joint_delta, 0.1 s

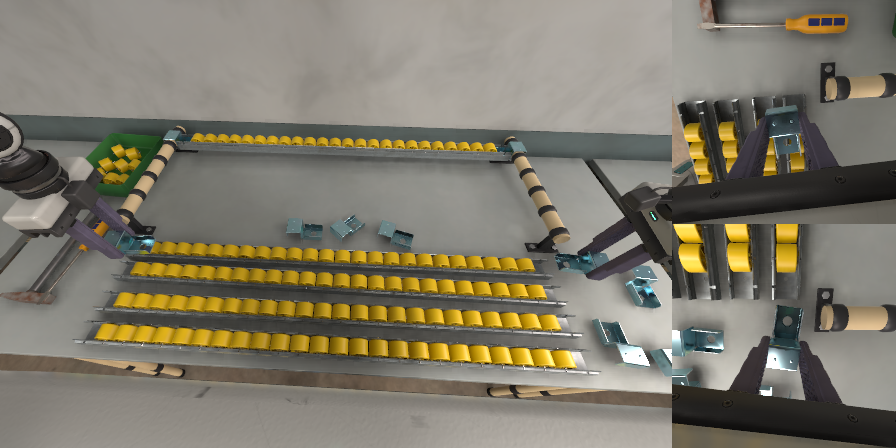R joints 61 80 -71 93 84 -80 111, 411 -497 51, 1 0 -100, 99 -14 1, 40. L joints 62 81 -69 104 84 -84 -63, 397 449 76, 0 0 -100, 100 8 0, 40. Torso joints 386. Base. Head 3 54. Camera 142 4 524, 58 3 -81, 5 -100 0

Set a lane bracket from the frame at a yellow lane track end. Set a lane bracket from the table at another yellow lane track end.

R476491490490491534511461 L489505507398507512423461 B500500500 E501500
